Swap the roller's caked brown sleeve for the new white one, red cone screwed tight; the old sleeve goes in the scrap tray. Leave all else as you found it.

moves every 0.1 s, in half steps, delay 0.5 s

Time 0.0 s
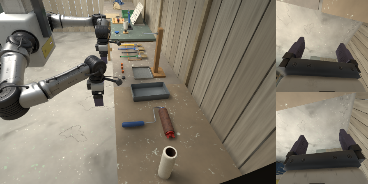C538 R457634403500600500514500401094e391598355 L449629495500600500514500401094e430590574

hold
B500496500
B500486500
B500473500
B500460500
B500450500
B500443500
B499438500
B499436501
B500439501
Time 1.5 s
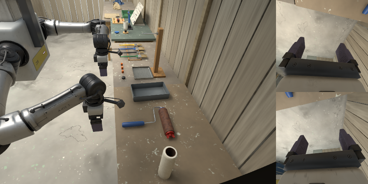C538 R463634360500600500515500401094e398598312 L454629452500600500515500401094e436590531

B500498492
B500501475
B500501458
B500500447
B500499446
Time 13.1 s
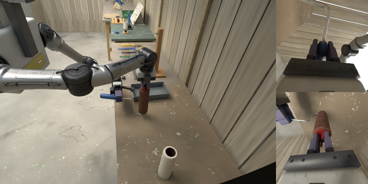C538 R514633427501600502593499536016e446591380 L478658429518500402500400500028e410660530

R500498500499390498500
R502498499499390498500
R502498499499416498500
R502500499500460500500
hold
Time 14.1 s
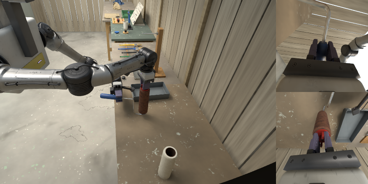C538 R514633427501600502461498592016e446591381 L478657429519500402500400500028e410660530

R500500500500510500500
R500500500500518500500
R500500500501554502500e501492502 Le503498501
R500500500501594502500
R500498500501612502500
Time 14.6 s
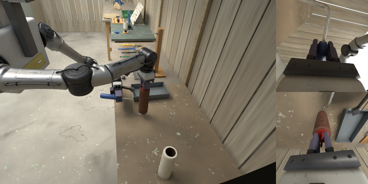C538 R514633427501600502463498593021e446591380 L478658429518500402500400500028e410660530

R500500500501616502500
R500500500499616503500
R500500500500616504500e500496504
R500500500502616504500
R500500500501618502500
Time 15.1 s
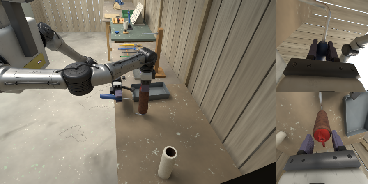C538 R514632427501600502522498597054e446590380 L477658429518500402499400500028e410660530

R500500500501616502500
R500500500499616503500
R500500500499616503500e498498501
R501500502501616502500
R500500500501616502500
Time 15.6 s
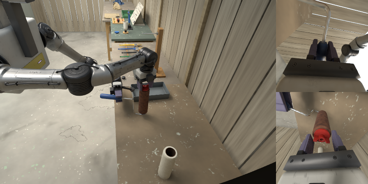C538 R514632427501600502597499526054e446591380 L478658429518500402500400500028e410660530

R500502500502618504500
R500500500501618502500e503498501
R500500500499616503500
R500498500501616502500
R498500501501616502500
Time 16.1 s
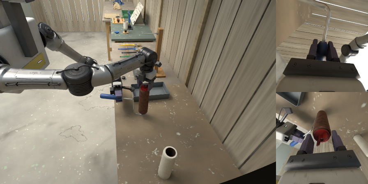C538 R514632427501600502568501427054e445592381 L478658429518500402500400500028e410660530

R500500500501616502500e499500498
R500500500501616502500
R500500500501616502500
R500502500502616504500e500498500
R500500500502618504500
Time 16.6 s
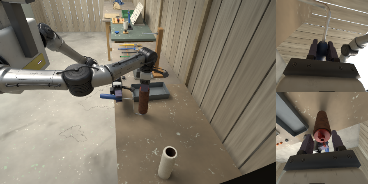C538 R514632427501600502467502406054e445592381 L478658429518500402500400500028e410660530

R500498500501618502500
R500500500499616503500
R500500500499608503500
R500500500501568502500
R500500500500524500500
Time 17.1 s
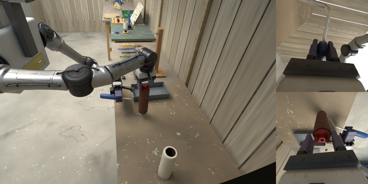C538 R514632427500600502401501485054e445592381 L478658429518500402500400500028e410660530

hold
R498500501500500500500
R500500500
R500500500500500500460
R500500500500500500460
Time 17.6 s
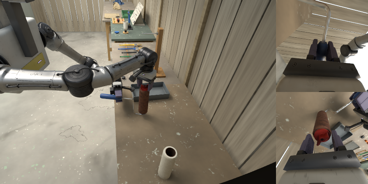C538 R514632426500600502417499556054e445593381 L478658429518500402500400500028e410660530

R500500500500500500460
hold
R500500500500500500460
R500500500500500500463
hold
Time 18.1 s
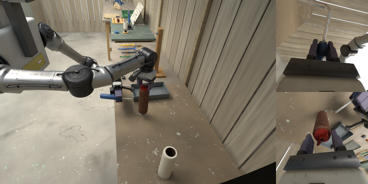C538 R514632427500600502417499556054e445593381 L478658429518500402500400500028e410660530

hold
hold
hold
R500502500500492500500
R500502500499450498500
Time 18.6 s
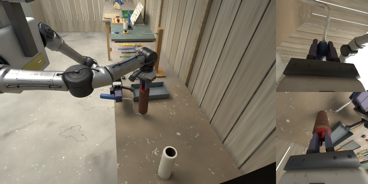C538 R514632427500600502417499556017e445593381 L477658429518500402500400500028e410660530

R500502500499408498500e498492496
R500502500499388498500
R500502500501384497500
R500502500501382497500
R500502500499382498500
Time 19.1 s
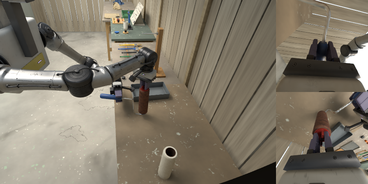C538 R514632427500600502410500543016e445593381 L477658429518500402500400500028e410660530

R500502500499382498500e499494498
R500502500499382498500
R502502499500382500500
R500500500500382500500
R500500500499382498500
